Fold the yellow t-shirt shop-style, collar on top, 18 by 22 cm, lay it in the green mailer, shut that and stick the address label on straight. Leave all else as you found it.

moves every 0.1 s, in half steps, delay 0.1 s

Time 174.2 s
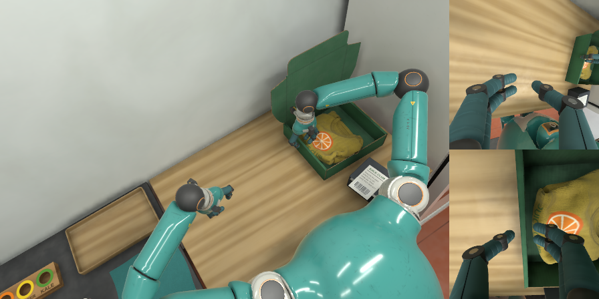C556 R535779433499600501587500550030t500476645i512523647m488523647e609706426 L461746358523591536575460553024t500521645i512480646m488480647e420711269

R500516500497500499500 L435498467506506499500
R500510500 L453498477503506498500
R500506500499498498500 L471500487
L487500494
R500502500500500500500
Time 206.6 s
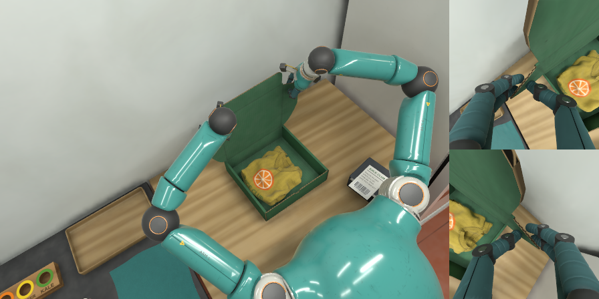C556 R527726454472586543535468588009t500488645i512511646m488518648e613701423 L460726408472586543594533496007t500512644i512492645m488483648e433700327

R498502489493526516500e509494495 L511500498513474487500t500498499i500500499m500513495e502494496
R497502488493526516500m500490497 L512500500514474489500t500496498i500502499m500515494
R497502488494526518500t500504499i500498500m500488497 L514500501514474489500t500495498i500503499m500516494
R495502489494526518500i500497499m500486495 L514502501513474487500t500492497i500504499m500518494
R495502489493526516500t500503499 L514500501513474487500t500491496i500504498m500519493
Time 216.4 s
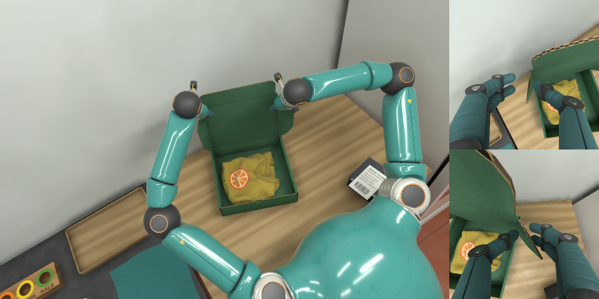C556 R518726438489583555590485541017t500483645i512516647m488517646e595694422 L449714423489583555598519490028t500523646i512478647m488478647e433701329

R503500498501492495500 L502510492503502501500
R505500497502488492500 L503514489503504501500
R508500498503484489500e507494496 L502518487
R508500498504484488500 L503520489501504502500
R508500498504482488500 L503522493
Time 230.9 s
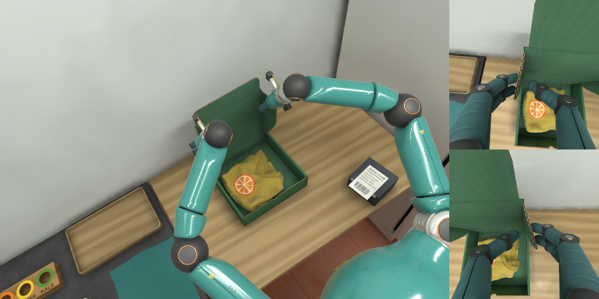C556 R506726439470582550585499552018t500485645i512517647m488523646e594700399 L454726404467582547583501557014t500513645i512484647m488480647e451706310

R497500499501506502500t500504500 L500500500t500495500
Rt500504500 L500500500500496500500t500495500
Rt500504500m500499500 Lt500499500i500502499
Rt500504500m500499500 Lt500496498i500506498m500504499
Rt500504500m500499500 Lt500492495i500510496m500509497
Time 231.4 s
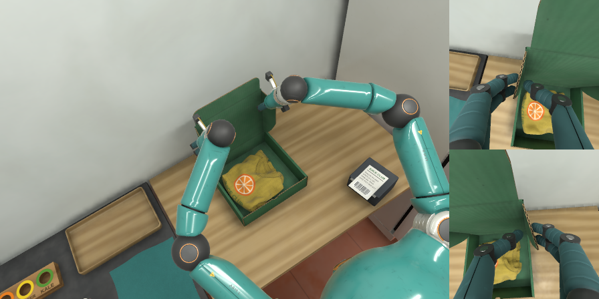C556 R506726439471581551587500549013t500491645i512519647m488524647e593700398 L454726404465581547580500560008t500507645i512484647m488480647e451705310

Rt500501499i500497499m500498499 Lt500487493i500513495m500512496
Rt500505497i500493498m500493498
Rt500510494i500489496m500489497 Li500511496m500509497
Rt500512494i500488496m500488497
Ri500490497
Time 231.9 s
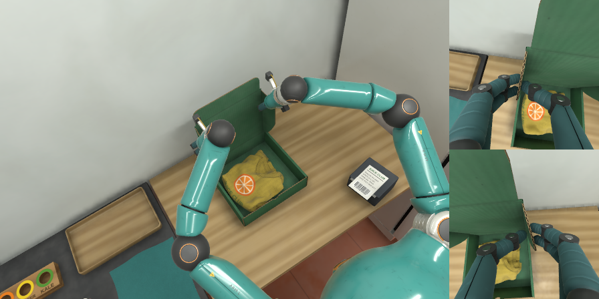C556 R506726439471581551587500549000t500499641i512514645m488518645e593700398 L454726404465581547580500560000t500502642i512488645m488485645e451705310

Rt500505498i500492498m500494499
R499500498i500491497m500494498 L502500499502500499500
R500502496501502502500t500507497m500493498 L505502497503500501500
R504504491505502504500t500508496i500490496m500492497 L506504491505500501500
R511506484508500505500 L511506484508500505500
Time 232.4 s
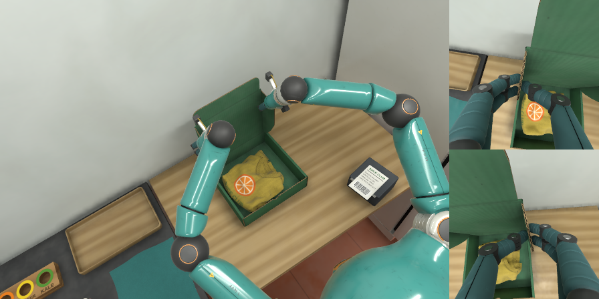C556 R506727439471581552588501548000t500500642i512513646m488517645e595700399 L454727404464580548580500560000t500502642i512488646m488486645e450706309

R516510476509500506500t500509496i500489496 L515508479510502505500
R518512472512500509500 L519510474511502507500
R520516471512500509500m500491498 L520514471512500509500
R520518471512500509500 L520516471515500510500
R518520472512500509500 L521516473515500510500
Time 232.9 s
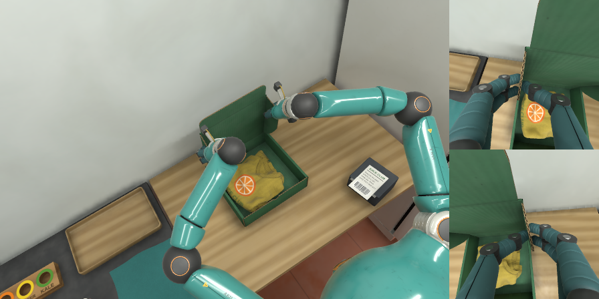C556 R510729432465572560588502548000t500500642i512513646m488517646e604701400 L459729397459572556580498560000t500502643i512488646m488486645e444708301

R518520472512500509500 L519518474512500509500
R519522474512500509500 L519520474512500509500
R518524475512500509500 L518520475514500508500
R517526478512500509500 L518520475512500509500
R515526479511500507500 L515520479511500507500
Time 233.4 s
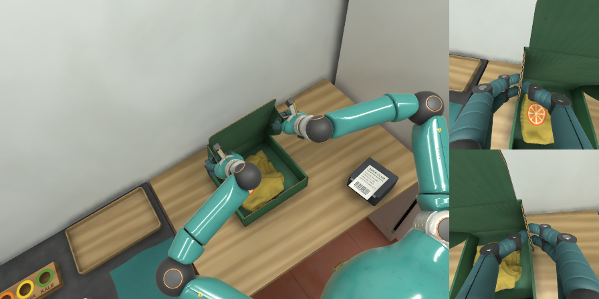C556 R515733425459560569587503549000t500500642i512513646m488517646e612703401 L463734390454560565580497560000t500502643i512488646m488486645e441710296

R512522486509500506500 L511518484509500506500
R506516491505500504500 L506512491505500504500
R505512497504500502500 L505506497504500502500
hold
L501502502
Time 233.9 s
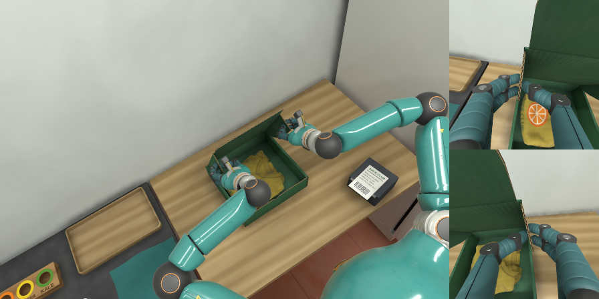C556 R517736421456553573587504550000t500500643i512513646m488517646e614705402 L466737386451553569580496560000t500502643i512488646m488486645e439712294

hold
hold
R496506505497502499500 L500500504
R493504504496504498500e487494498 L499500505499500498500t500491495i500512495m500507498
R489502505495508499500e477492497 L499498510498498497500
R485502507493510500500e473494498 L500496512497496495500
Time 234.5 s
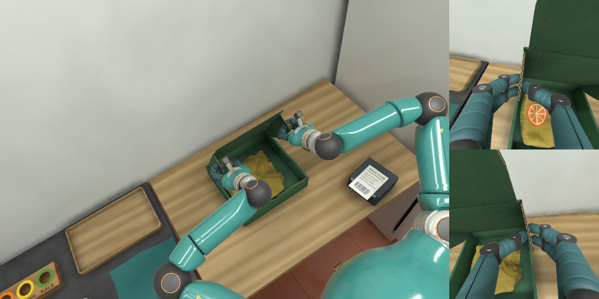C556 R517736421458554573588504548000t500500642i512513646m488517646e611704402 L466737386451554569580496560000t500502643i512488646m488486645e440712295

R483502506493510500500e471496499 L501494513495494496500
R483502506493510500500e471496499 L501494513497494495500
R484502505493506500500 L500496512498496497500
R489504505496504500500 L500498507
hold
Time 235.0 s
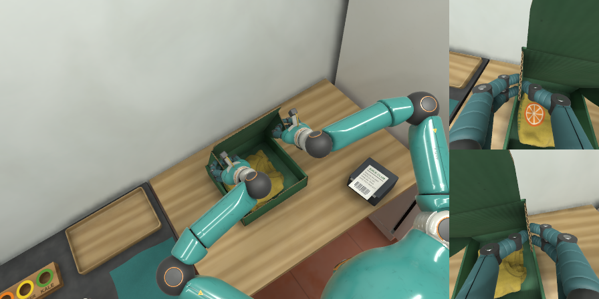C556 R514735422463557573591507540000t500500642i512514646m488516646e606703401 L465736389450557565577494564000t500502643i512488646m488487645e442711298

R495508503
R495508503
hold
hold
R496510500499498498500 L504502502500500500500
R496514498500496500500 L506504499503500501500
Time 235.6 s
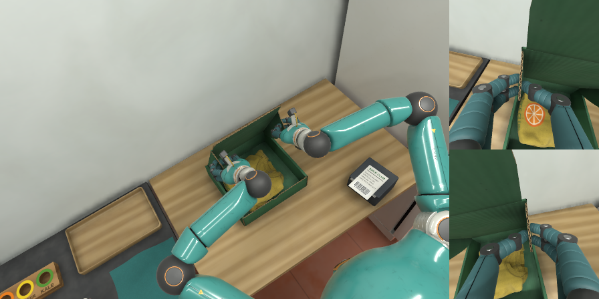C556 R514735422464557574592507540000t500500642i512514646m488516646e606703401 L465736389450557565577494564000t500502643i512488646m488487645e442711298

R500518493504498502500 L509508495505500501500
R504520488505498504500 L510512489508500505500
R508524486508498505500 L512516486509500506500
R511526484509500506500 L513520483510500505500
R510528482509500506500 L515522482510502505500
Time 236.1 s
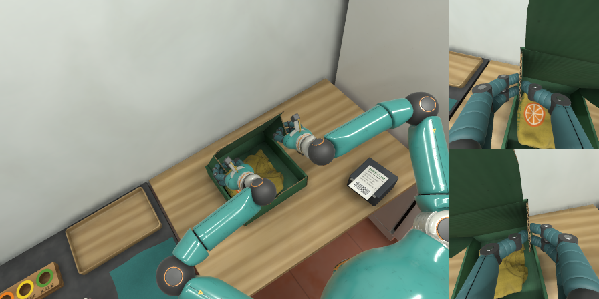C556 R515738418460551576591509541000t500500642i512515646m488516646e607705402 L468739386447551568576493564000t500503643i512487646m488487645e441713298

R508530483509498506500 L515522482510502508500e497508499
R508530483509498506500 L514522484510500508500e500506504
R510530485509500506500 L514524484511500507500
R510532485510500505500 L514526484511502507500
R508530486510500505500 L512524486510502505500
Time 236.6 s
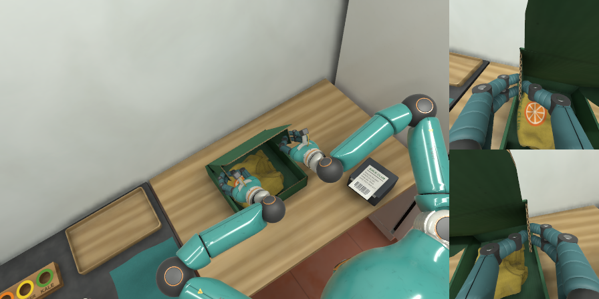C556 R519744413457540581590511542000t500500643i512514646m488516646e607709403 L471745381445540573577491563000t500503643i512487646m488487645e440717298

R507530489508500505500e489512505 L510524489509500506500
R505526492506500506500 L509520492509500506500
R501520495505498504500 L508514493
R500516496 L505510497501502502500
L504504500501502502500
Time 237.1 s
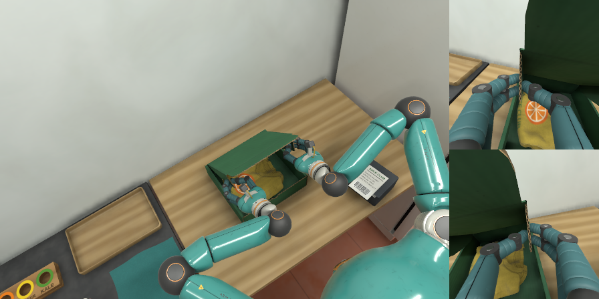C556 R521749410454532583589513544000t500500643i512514646m488516646e605712404 L473749378443532576578490562000t500503643i512488646m488487645e440720300

hold
L501500502500500500500
hold
hold
R498504501502500499500 L503500501
R502506499503500501500 L503502498502500503500
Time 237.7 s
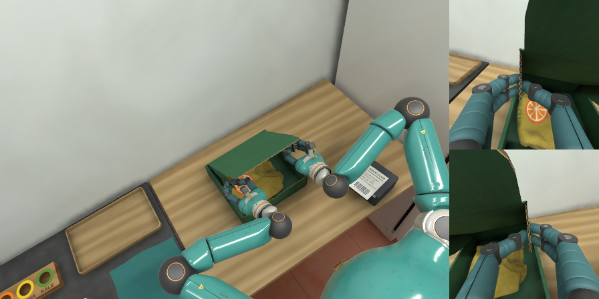C556 R521750410455531583589512544000t500500643i512514646m488516646e605712405 L473750377443531576578490562000t500503643i512488646m488487645e440721300

R502512496505500501500 L504510495503502505500
R505518492507500500500 L505516492504502507500
R505524490508498502500 L506520491507502508500e501508509
R506526491509498504500e486518504 L508524490507504508500e506498510
R508528490509498504500e482508501 L514524492507504508500e516472518
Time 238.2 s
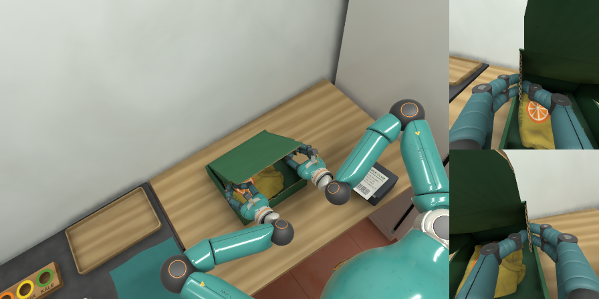C556 R523754408453524585588512546000t500500643i512514646m488516646e602716405 L474755375443524578579491561000t500503643i512488646m488487645e440723302

R505526490509498504500e475494497 L511522491507504508500e532438525
R503530489508496502500e460466484 L509524492507504508500e543424532
R503524493507498500500t500510494i500489497m500492496e450438472 L504518495504502507500t500491495i500514494m500504498e551422534
R503514498507500500500e458446474 L501510497503500505500e541444529
R503510501e474470483 L499506498502500503500e526470517
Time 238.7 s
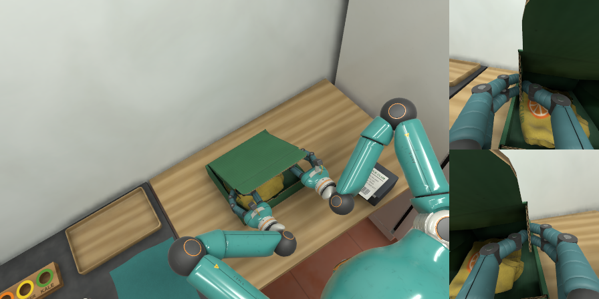C556 R524759405451516586587510548000t500500643i512514646m488516646e593707401 L476760373443516581581492559000t500503643i512488645m488487645e450707309

Re488486491 Le511486507
hold
hold
hold
R499502503t500505497i500494498m500496498 L500500500t500495498i500507498m500502499
Rt500499500i500499500m500499500 Lt500501500i500501500m500501500
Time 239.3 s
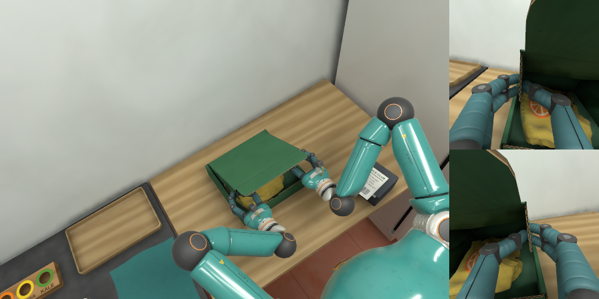C556 R524760405451515586587510548000t500500643i512514646m488516645e592705400 L475760373443515581581493558000t500503643i512488645m488487645e452705310

R502502503t500499500i500502500m500501500e500492496 L496498498t500501500i500499500m500499500e503490498
R504502507t500498500i500503500m500503500e500486496 L495498499t500503500i500498500m500497500e507484496
R506500506t500497500i500504500m500504500e501488495 L495498499t500503500i500496500m500496500e505488497
R506498506t500486501i500508500m500508500e502490496 L496500498t500513501i500491500m500491500e501492497
Rt500476501i500510500m500511500e501494497 Lt500516501i500491500m500487500e501496497
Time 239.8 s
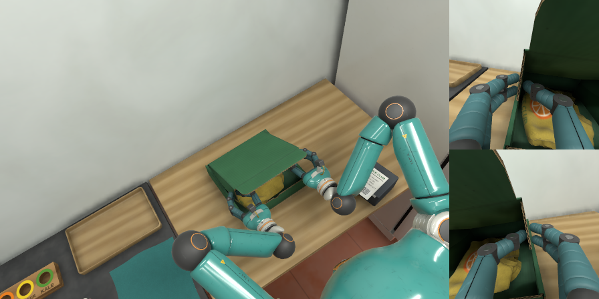C556 R526760406451516586587510548010t500493644i512519646m488522646e592702399 L474760372443515581581493558010t500509644i512483646m488482645e452703310

Rt500480501i500506500m500507500 Lt500514502i500495501m500492501
Rt500490501i500502500m500502501 Lt500508501m500498501
Rm500497501 Lm500503501
hold
Rm500497500 Lt500501500
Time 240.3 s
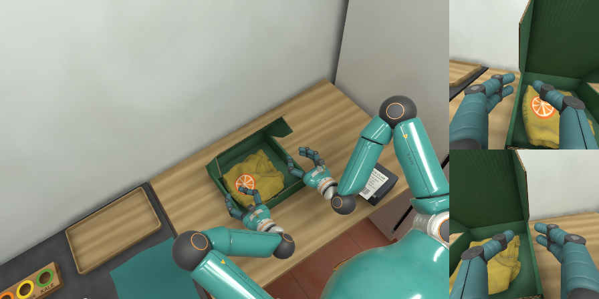C556 R526760407451516586587510548033t500475645i512525646m488526647e592702399 L474760372443515581581493558030t500523645i512477647m488476647e452702310

Rt500495500i500505500m500504500
Rt500486500i500513500m500513500 L498500501t500499500m500502500
R500500500497498499500t500482500i500517500m500517500 L498500501497500499500t500499500m500501500
R498498501495498499500t500487500 L498500501493502497500m500501500
R498498501493498497500i500508500 L499498503492502495500
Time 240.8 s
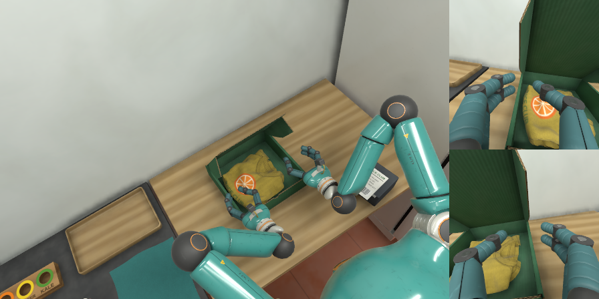C556 R526760407450517585587510549064t500458645i512540647m488540647e594702399 L474760372444517581581494558029t500523645i512477647m488478647e452702308

R498498501491498494500 L498496504491502494500
R499496503490498495500 L496496505489502493500
R499494503490498495500 L498494504489502493500
R498494501490498495500 L498492504489502493500
R499492498490498495500 L498492504489504493500
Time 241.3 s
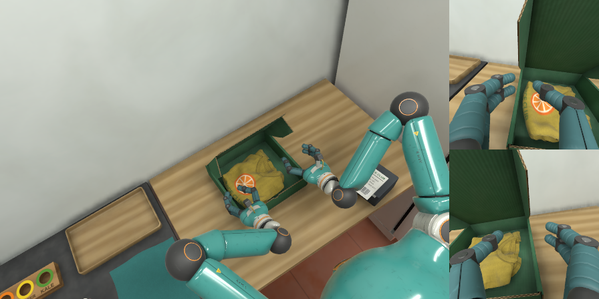C556 R525759407450528582586510549069t500456645i512543647m488543647e600698398 L473759373446529579582494557028t500523645i512477647m488478647e450698302

R500492500488496496500 L499492503489504493500
R497492499488496496500 L498492501489502493500
R498492501490498495500 L498490501487502494500
R499492498488500496500e517478490 L498490501487502494500
R499492498486502497500e515482491 L498488501484502493500
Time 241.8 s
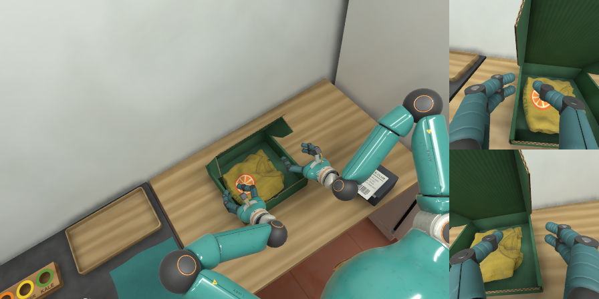C556 R525757407450538577586512550069t500456645i512543647m488543647e606694397 L473757374450541577583496556028t500523645i512477647m488478647e448694294

R498490497485504498500 L497486499482502494500e491492470
R500490496485504498500 L497484499484502493500e489496470
R500486496487504498500 L496482498484502493500e489496470
R499486494487504498500 L496478498482504494500e492496472
R499488494485504498500 L495478499482504494500e493498474
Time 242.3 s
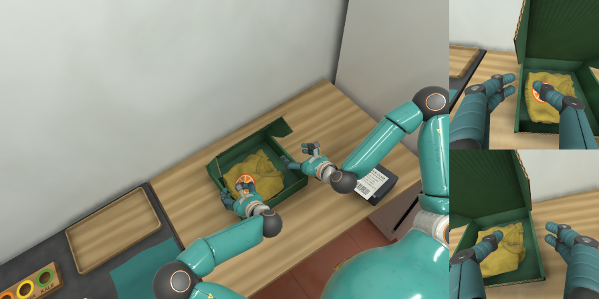C556 R525754406453549573588517545069t500456645i512543647m488543647e610691395 L472753373455555570584500554028t500523645i512477647m488478647e446692287

R496486493485502498500e515498498 L495476499484502493500e495496477
R499486494486504499500e514504503 L495476499484502493500e496496482
R499484494486506499500e511502503 L495474499484504493500e494500483
R498484492485512507500e503500501 L492472495490514499500e485512472
R498484489485520514500e495506503 L491472494497522507500e477522462
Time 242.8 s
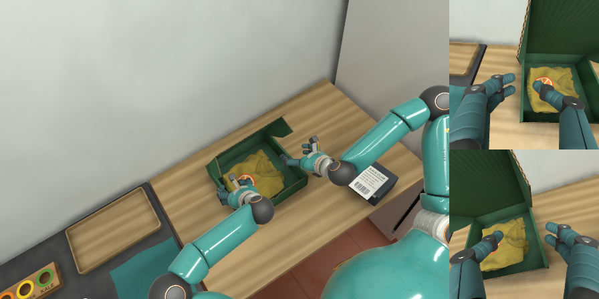C556 R524750404457559568590524537069t500456645i512543647m488543647e612690395 L471746372461566564587503549028t500523645i512477647m488478647e444692280

R497482488483524518500e492510507 L488468491500526512500e477524455
R500482488483524518500e490504503 L488464491500528512500e482520450
R500482488484524517500 L489460490502528511500
R500480488484526517500 L489458490502528511500
R499480487483526518500 L488458491500528512500
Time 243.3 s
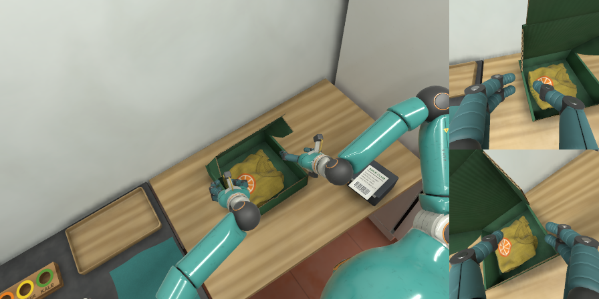C556 R524745400462563568590543510069t500456645i512543647m488543647e610691395 L468736370473563573596512526028t500523645i512477647m488478647e440697267

R501480486483524518500 L489456493500528512500e491516459
R499480487483524518500 L491458494501528509500e493518465
R499480487483524518500 L492458495500528512500
R499482487483522515500 L495458499500530512500
R499482487484518512500e493502500 L497456502501534513500
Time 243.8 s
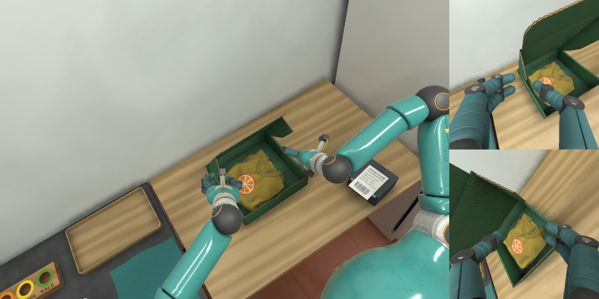C556 R524740396466568565581556483069t500456645i512543647m488543647e608688393 L467724369487561578598522499028t500523645i512477647m488478647e438700258

R499482487486516511500e491510505 L497452502501536513500
R498484485486516511500 L498450504499536514500
R498484485486518511500 L497450507499536514500
R498482485486516511500 L496454509501536513500
R498482485483516510500 L496458509501536513500
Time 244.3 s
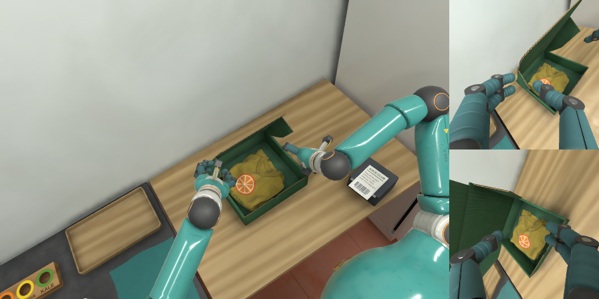C556 R523735392468573560570561463069t500456645i512543647m488543647e607689393 L466711370506560580588534468028t500523645i512477647m488478647e438700257

R499484487483516510500 L499466510501536513500
R498484489486516511500 L499474510500536516500
R498486489486516511500 L497482511502534515500
R498486489488514507500 L499492510500528512500
R498486489491508505500 L502498511500520507500
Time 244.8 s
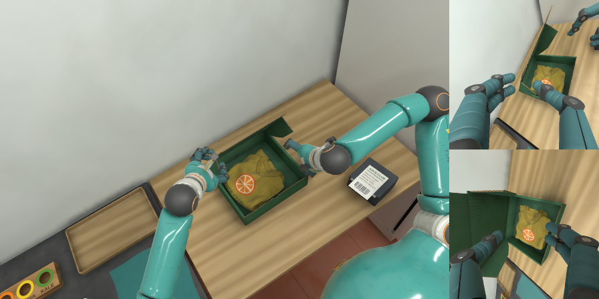C556 R523732389470578554557560445069t500456645i512543647m488543647e606687392 L467705373523561576570544443028t500523645i512477647m488478647e438700262

R499484491494506506500 L503502512500516507500
R500484493494508506500 L506502513501516506500e502494515
R500486493493508504500 L507502515501516506500
R499488491493506504500 L508502516501516506500
R500488493493506504500 L509506518499516505500
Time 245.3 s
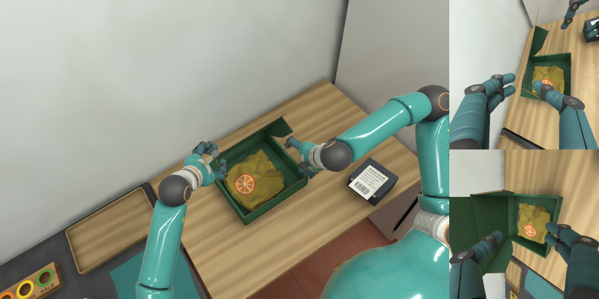C556 R523728386469580551551559438069t500456645i512543647m488543647e606686392 L468705376531562572557548433028t500523645i512477647m488478647e438700267

R501486495493506504500 L508506516499514505500
R500488496493506504500 L509506515500514504500
R500490496495506503500 L508506514500512504500
R501494497497504502500 L506506510500508504500
R499496498 L503504505
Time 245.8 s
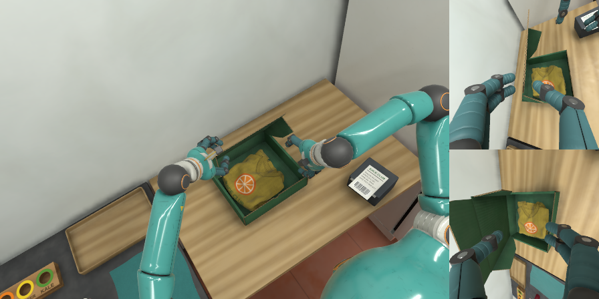C556 R523725385469582549545558432069t500456645i512543647m488543647e607685391 L471707380537564567547550427028t500523645i512477647m488478647e439700273

R500498500498502501500 L502502503501502502500
hold
R500500500 L500500500
hold
Lt500496500i500504500m500504500
L502504503i500505500m500505500
L504508507t500496500i500505500m500505500
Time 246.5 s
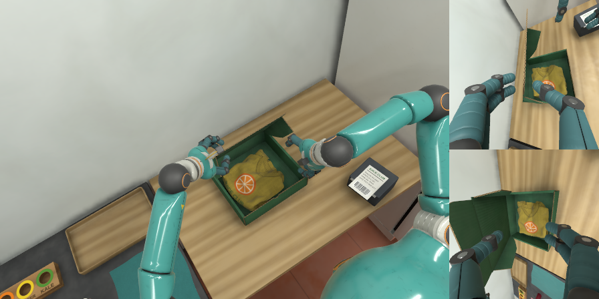C556 R523725385469582548545557431069t500456645i512543647m488543647e607685391 L471707381537564567546550427025t500521645i512479647m488480647e439700273

L509516515t500498499i500502499m500502499
L512520521t500492498i500506498m500506498
L513524522t500498499i500502499m500502499
L513522522t500494498i500506499m500505499
L510516517t500503501i500498501m500498501
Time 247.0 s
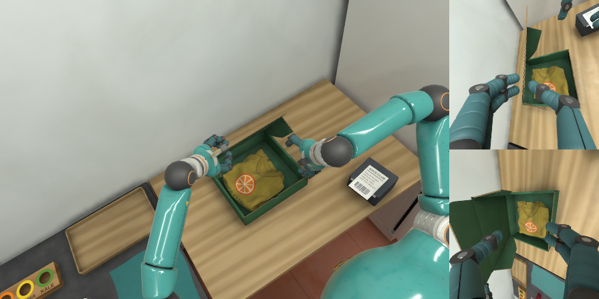C556 R523725385469582548545557431069t500456645i512543647m488543647e606685391 L474712385537564567546550427012t500515644i512485645m488486645e439701277

L506510510499500498500t500498500i500501500m500501500
Lt500504502i500497501m500497501
L501502502500500500500m500498501
hold
L500500500
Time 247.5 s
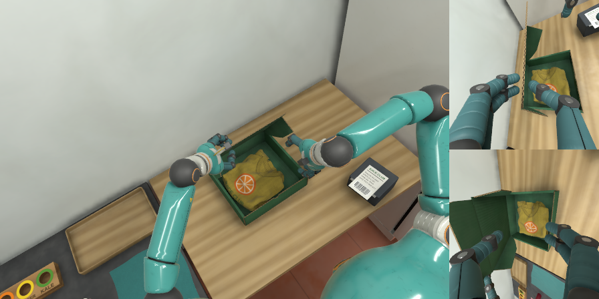C556 R523725385469582548545557431069t500456645i512543647m488543647e606685391 L475714387537564567546550427016t500517645i512484646m488484647e439701278

Lt500496500i500503500m500504500
Lt500495500i500504500m500505500
Lt500495500i500504500m500505500
Lt500495500i500504500m500505500
Lt500495500i500504500m500505500
Lt500495500i500504500m500505500
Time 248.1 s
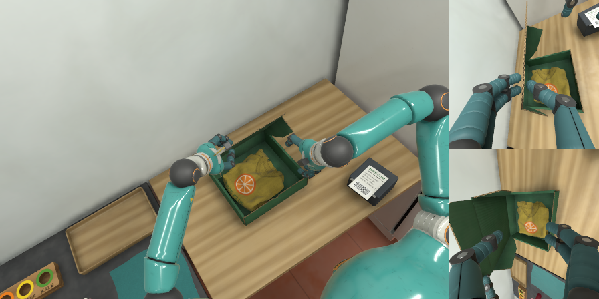C556 R523725385469582548545557431069t500456645i512543647m488543647e607685391 L475714387537564567546550427004t500511645i512489646m488490647e439701278

Lt500495500i500505500m500500499
Lt500501500i500505500
Lt500495498i500503499m500506498
Lt500486493i500510495m500513496
Lt500478488i500515492m500518493
Lt500477486i500516491m500518491
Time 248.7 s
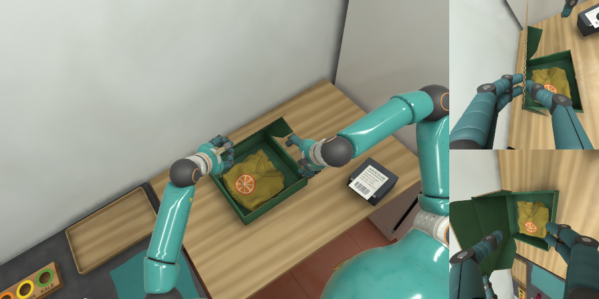C556 R523725385469582548545557431069t500456645i512543647m488543647e607685391 L475714387537564567546550427000t500507645i512493646m488493647e439701278

Li500516492m500518491
Lt500478487
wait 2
L502500499503500501500
L502500499505500504500
L502502496510500508500
L505506492515500510500
L504508491518500510500
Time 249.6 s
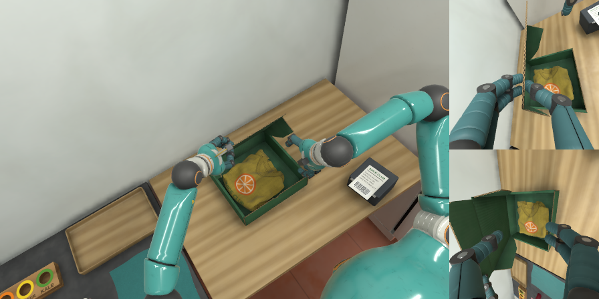C556 R523725385469582548545557431069t500456645i512543647m488543647e607685391 L475714387534562571544556430000t500507645i512492646m488493646e438702275

L504508491520500514500e495502465
L505510492520500514500
L505512492520500514500i500518491m500518491
L505512492520500514500
L505514492520500514500
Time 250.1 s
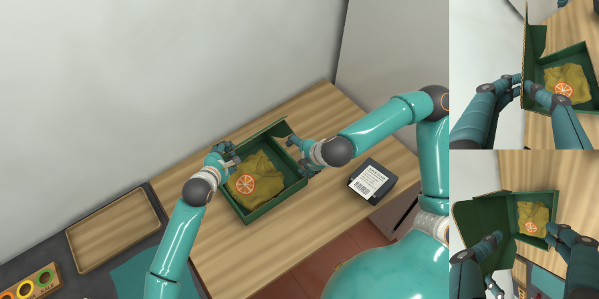C556 R523725385469582548545557431069t500456645i512543647m488543647e607685391 L476716385527551582537573442000t500506645i512491647m488493646e437703267

L505516492519500512500
L503516493517500513500
L502518496517500513500
L502518496517500513500t500480489i500521490
L502520496516500511500
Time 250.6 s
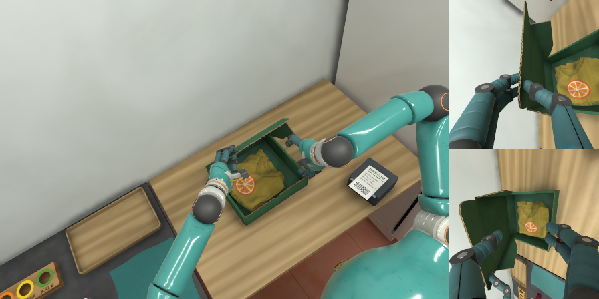C556 R523724385469582548545557431069t500456645i512543647m488543647e607685391 L478718383522537590528586457000t500505644i512489647m488493646e436706261

L501522497516500511500
L500524500514500512500
L498524501513500511500
L498526504513500511500t500482490i500523489
L496526505513500511500
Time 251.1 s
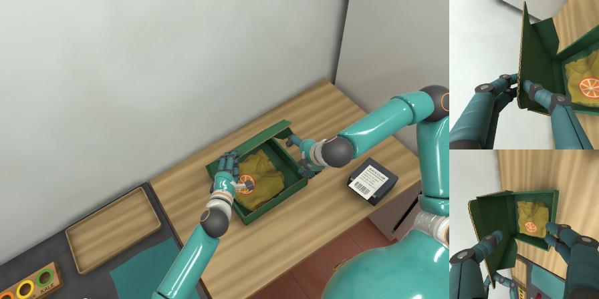C556 R523724385469582548545557431069t500456645i512543647m488543647e606685391 L479720382520524595518594472000t500505644i512489647m488493646e434710258

L494526506511498510500
L496526505511498510500
L495526508512498509500
L495526508512498509500
L495526508510498508500m500520490
